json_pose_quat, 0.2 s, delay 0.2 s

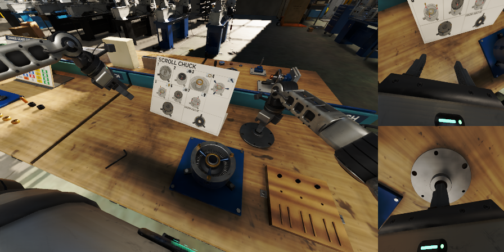R 599 -165 44, 0 0 -100, 82 -57 0, 0. L 468 415 208, 40 -30 -86, -61 -80 0, 70. Base. Head 19 47. Camera 115 26 493, 65 22 -73, 32 -95 0
{"right": {"position": [0.599, -0.165, 0.044], "rotation": [0.001, -0.887, -0.461, 0.000], "gripper": 0.000}, "left": {"position": [0.468, 0.415, 0.208], "rotation": [0.082, 0.915, -0.309, 0.247], "gripper": 0.070}, "base": [0.000, 0.000, 0.000], "head": [0.327, 0.820]}

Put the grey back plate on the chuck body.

{"right": {"position": [0.599, -0.165, 0.033]}, "head": [0.326, 0.818]}
